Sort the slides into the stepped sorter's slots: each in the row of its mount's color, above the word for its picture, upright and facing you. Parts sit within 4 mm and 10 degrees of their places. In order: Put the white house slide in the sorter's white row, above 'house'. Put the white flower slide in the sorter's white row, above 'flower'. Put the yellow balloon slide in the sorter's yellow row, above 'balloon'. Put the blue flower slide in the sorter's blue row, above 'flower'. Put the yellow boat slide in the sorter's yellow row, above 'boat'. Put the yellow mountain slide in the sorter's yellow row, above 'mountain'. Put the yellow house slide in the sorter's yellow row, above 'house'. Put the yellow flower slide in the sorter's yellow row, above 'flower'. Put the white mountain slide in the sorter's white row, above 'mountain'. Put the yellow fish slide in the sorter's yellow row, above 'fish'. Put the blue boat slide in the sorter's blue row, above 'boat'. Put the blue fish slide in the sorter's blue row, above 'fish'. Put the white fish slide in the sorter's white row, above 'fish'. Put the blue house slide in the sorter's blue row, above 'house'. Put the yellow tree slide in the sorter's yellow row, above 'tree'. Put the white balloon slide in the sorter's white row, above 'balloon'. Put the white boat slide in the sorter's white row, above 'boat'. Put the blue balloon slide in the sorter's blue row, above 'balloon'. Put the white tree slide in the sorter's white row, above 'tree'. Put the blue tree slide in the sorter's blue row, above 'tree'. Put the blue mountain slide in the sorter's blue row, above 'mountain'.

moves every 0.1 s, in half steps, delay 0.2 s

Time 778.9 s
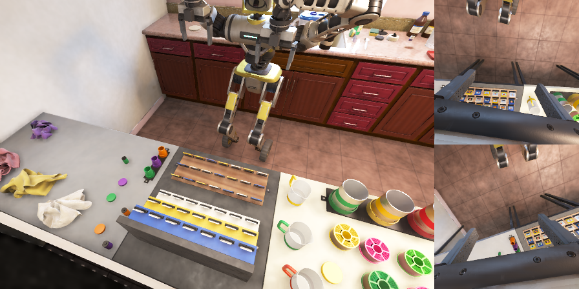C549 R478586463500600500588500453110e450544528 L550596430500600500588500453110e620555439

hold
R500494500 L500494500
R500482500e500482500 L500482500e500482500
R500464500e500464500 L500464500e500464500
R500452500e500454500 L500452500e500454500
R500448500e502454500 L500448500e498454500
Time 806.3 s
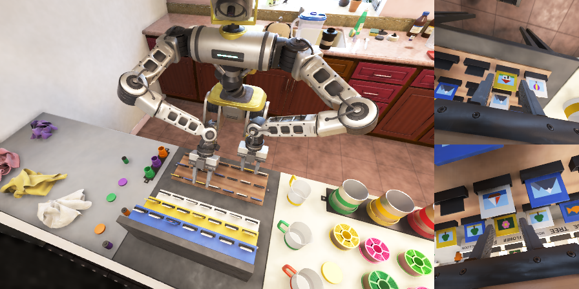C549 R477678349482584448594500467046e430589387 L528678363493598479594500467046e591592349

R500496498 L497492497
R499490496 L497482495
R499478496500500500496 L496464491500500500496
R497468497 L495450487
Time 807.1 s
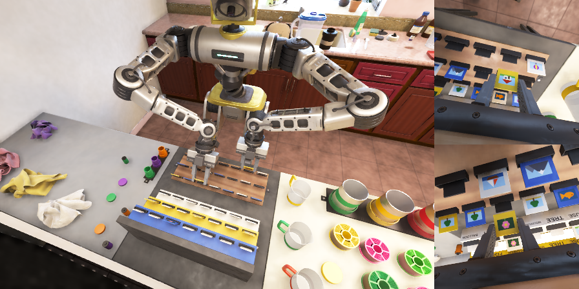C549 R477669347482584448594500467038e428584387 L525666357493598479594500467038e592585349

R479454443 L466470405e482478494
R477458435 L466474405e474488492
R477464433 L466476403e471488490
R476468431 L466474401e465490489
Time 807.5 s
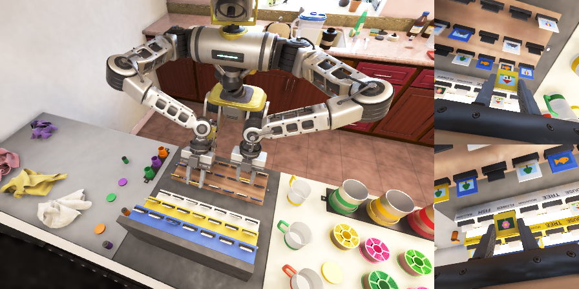C549 R473659337482584449594500467038e426576388 L518658338493598480594500467038e590578348

R477474435 L466476403e463494490
R480478439 L466478405e457500489
R482486447 L470484412e455506490
R484496454 L474490420e455508492
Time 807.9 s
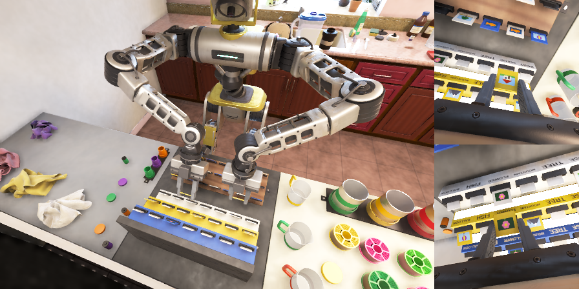C549 R468652323482584449594500466038e426573389 L511652317493598480594500467038e582576346

R485502462 L479500433e457510493
R490504472 L482506449e464510496
R494508483 L491510467
R498506490 L494508481
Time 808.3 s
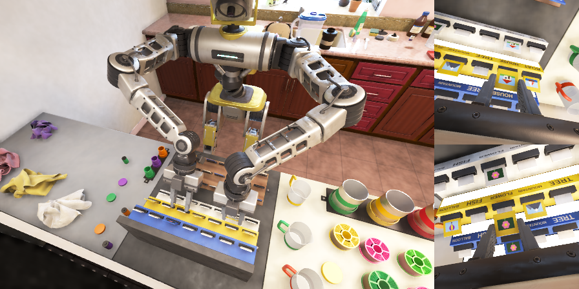C549 R465652313482584449594500467038e428574388 L505651302493598480594500467038e572578344

R499504496
L500502498
hold
hold
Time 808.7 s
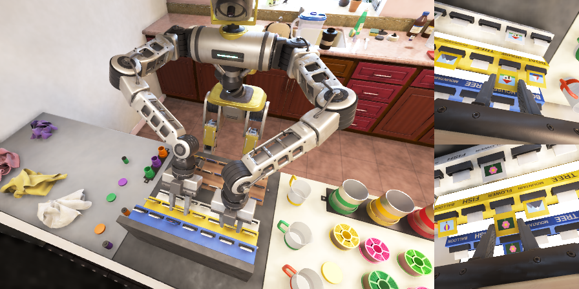C549 R464653311482584449594500467038e429576387 L504652298493598479594500467038e568579344

R500510502 L502510500
R501520504 L504520501
R501524504 L503524503500500502500
R501520504 L503520505
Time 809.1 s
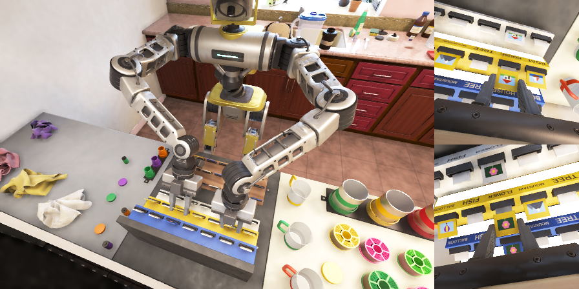C549 R464654312482584448594500467038e429576387 L504654298493598479594500467038e568580344

L503512503
R500504502
hold
hold
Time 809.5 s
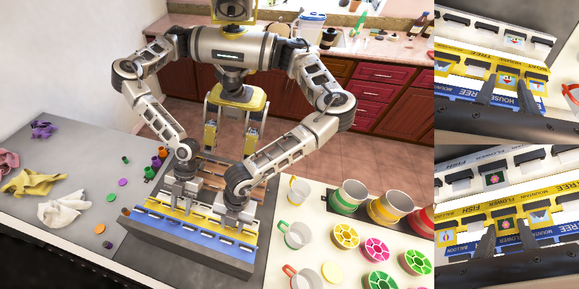C549 R464657312482584448594500467038e430578387 L505657299492598479594501467038e569582344

R500500500500500502510 L500502500500500500510
R500500500500500502508 L500502500500500500508
hold
hold
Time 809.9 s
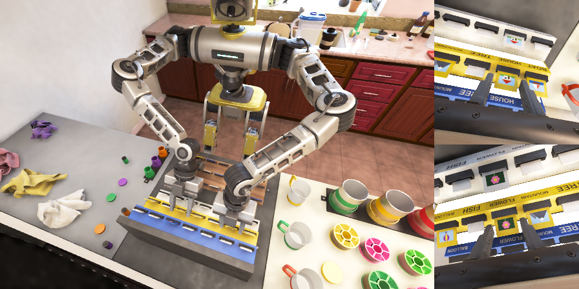C549 R464658312481584449594501467048e430578387 L505657299492598479594501467048e569582344

R500498502
R504496509 L501496506
R506494519 L505494515
R509492541 L511494530
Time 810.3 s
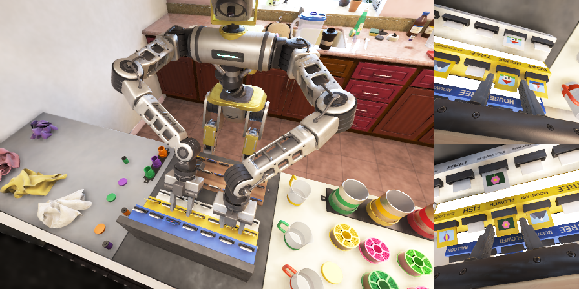C549 R464657313481584449594501467046e430578387 L505657299492598479594501467046e569582344

R512494563502500498500 L514496544
R515500587507500496500 L522500561498500500500e538484506
R515508603514500497500 L527508574496500501500e545484508
R515516613518500496500 L529516582492500502500
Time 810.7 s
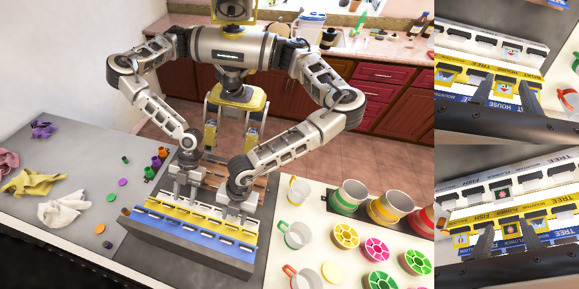C549 R467656323482584449594500467046e426576388 L507656306492597479594501467046e574580344

R514520616521500493500 L529522584488500503500
R512522618523500493500 L527526584488500503500
R512524618525500492500 L527530582489500505500
R512526616523500493500 L528534580489500505500e524522507
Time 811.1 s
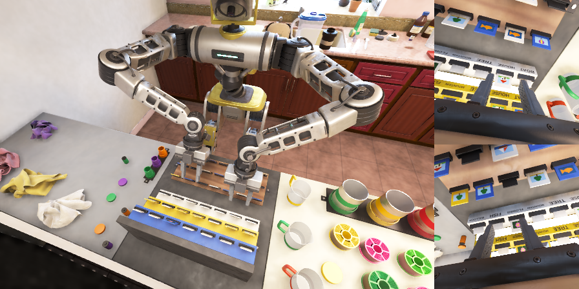C549 R470659348486591461594500467046e420574392 L514660324490595472594500467046e584579346

R513528614521500493500e487514507 L527540576488500503500e515528503
R511538602517500494500e493522504 L521544565492500502500e507532503
R508548582511500495500 L518546551
R504554552508500498500 L512542536
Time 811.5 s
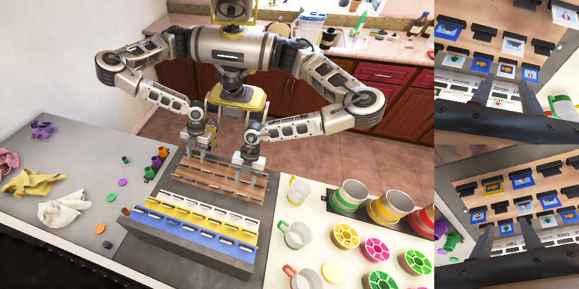C549 R473665372491596475595500467046e416576395 L519668341488592464594500467046e589583348

R499552525 L507538523500500500500
R499540506 L505528513
R500526500 L504518507
R500512498
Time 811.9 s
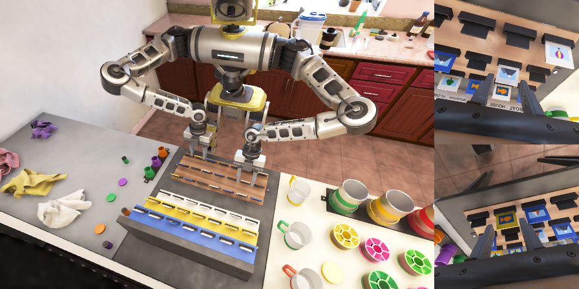C549 R474676382492598480595501467046e416584394 L522676348487592463594500467046e589591348

hold
hold
R500500500500500500489 L500500500500500500489
hold
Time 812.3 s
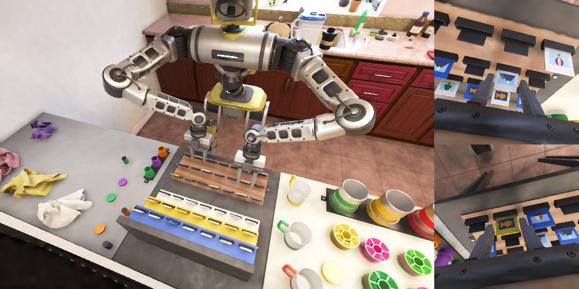C549 R474678382492598479595501467046e417587394 L522678348487592463594500467046e589592348

R500500500 L498500500
hold
R500498498500502500496 L500498500500500500496
R499492496 L500494498
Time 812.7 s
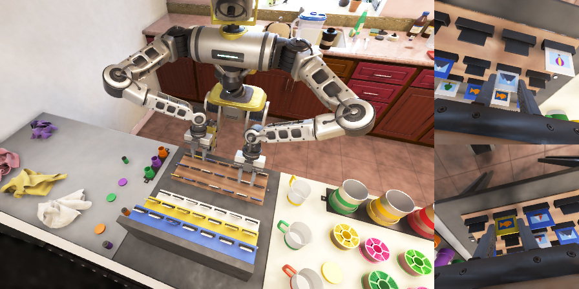C549 R474678382492598479595501467038e417587394 L522678349487592463594500467038e589592348

R499480494 L499488496
R498464490 L497476497
R495450487 L495464497
R489442468 L484458493e492470494
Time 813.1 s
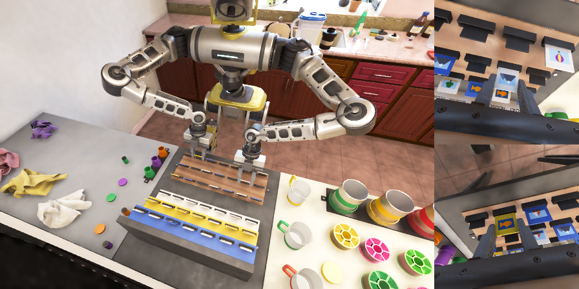C549 R474675381492598480594501467038e416585394 L522676348487592463594500467038e589592348

R482442447 L474458485
R473452426 L455462475
R468462413 L443468466
R466468405 L434478460
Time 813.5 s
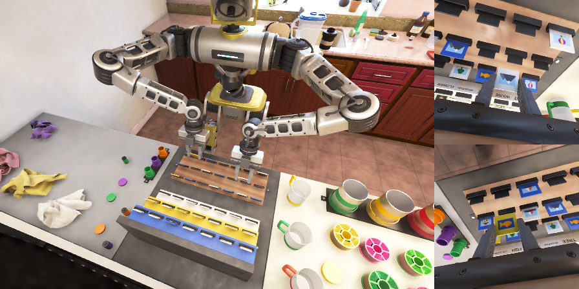C549 R471663372492598480594501467038e413576397 L518667346487592463594500467038e588586347

R466474403 L429484456
R468476401e509490494 L428490455e438492487
R468476403e512496491 L428494453e437494494
R466474403498500500500e516500488 L432496454e442500497
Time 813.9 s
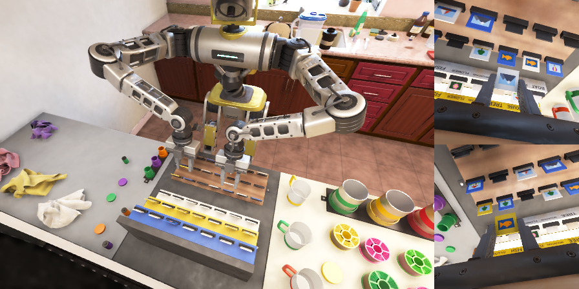C549 R463657352492598480594501466038e412571398 L503662337488592464594500467038e577584345

R467478407 L437498455e444504498
R470482412 L446502459
R472490420 L457504463
R475498434 L468508468
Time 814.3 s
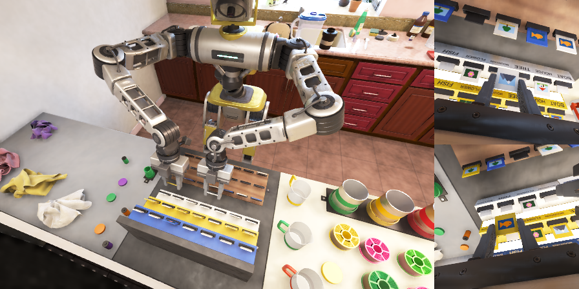C549 R456652332492598480594500466038e416572395 L489662327488592464594500467038e563583344

R482506449 L479512472
R488508466 L487510480
R494508481 L495506489
R496504493 L497502497
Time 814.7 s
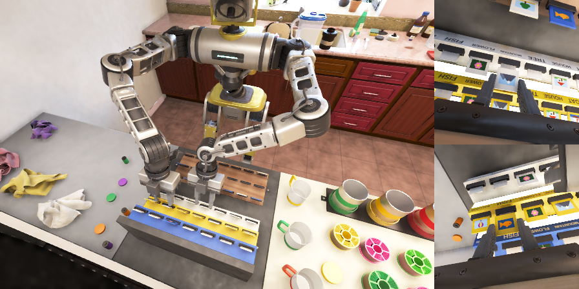C549 R451652318492598480594500466038e422576391 L482664321488592463594500467038e556586344

hold
L500500500
hold
R500500500
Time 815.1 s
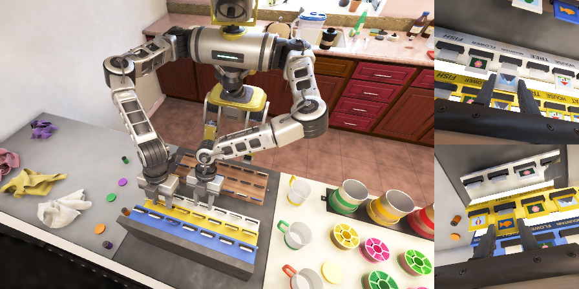C549 R451652317492597479594500466038e423578390 L482664320487592463594500467038e555587344

hold
R502508500500500498500 L500508500
R504520499 L502520502
R504526501 L503526503500500502500
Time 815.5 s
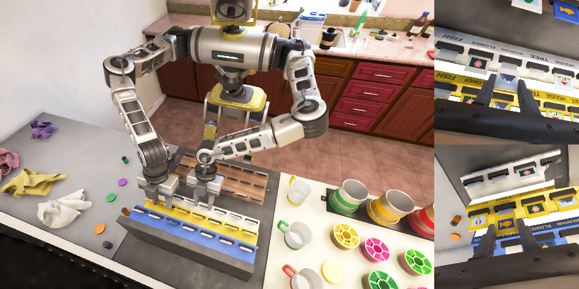C549 R451652317492597479594500466038e423578390 L482664320487592463594500467038e556587344

R503524503 L503522503
R503516505 L503516503
hold
R500502500
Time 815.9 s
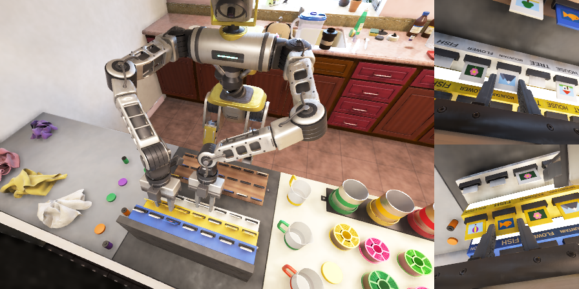C549 R451657317493597479594500467038e424580389 L482669320487592464594501467038e556590344

hold
hold
R500502500500500500510 L500502500500500500510
R500502500500500500508 L500502500500500500508
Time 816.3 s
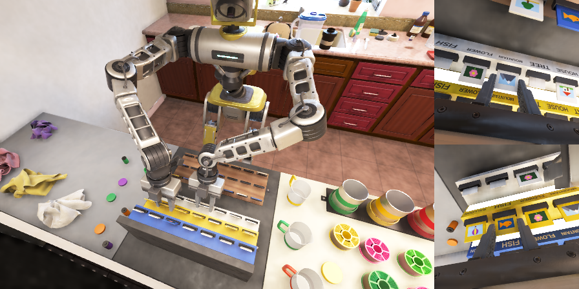C549 R451658317493597479594500466038e424580389 L482669320487592463594501467038e556590344

hold
hold
R501496504 L501498504
R503494512 L503496512
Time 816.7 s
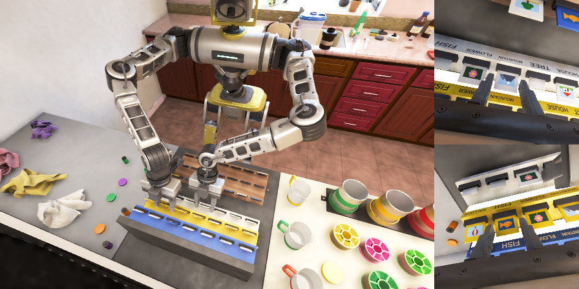C549 R451658318493598479594500466046e424581389 L482670320487592463594500467046e556590344

R504488528 L508490525e508488498
R504480546 L511486541e510482498
R498468564498500500500 L515484558
R484458577494500501500 L517484576498500500500
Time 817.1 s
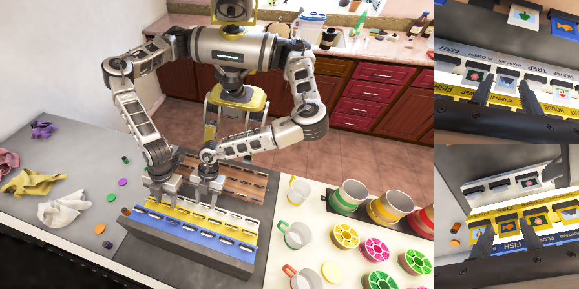C549 R452656322493597479594500467046e422579391 L484668324486592463594501467046e557589344

R467450583491500504500 L514484589496500501500
R452448580489500505500e433450574 L511488596496500501500e487496499
R443448574487500505500 L506494599494500501500e474500502
R434448570485500505500 L504498600494500501500
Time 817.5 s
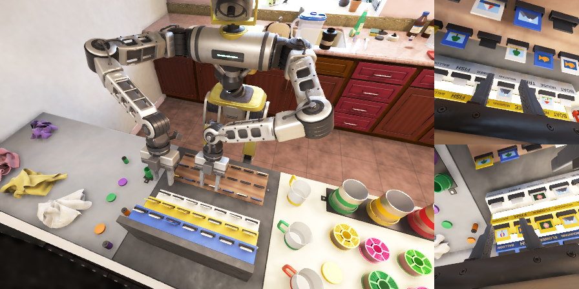C549 R448647338491596473594500467046e410569401 L487665341486591462594501467046e559587344

R429448565483500506500 L502506600494500501500
R428448563483500506500 L499512598494500501500
R432458560487500507500 L497522587e440532517
R437472555489500507500 L497534570498500500500
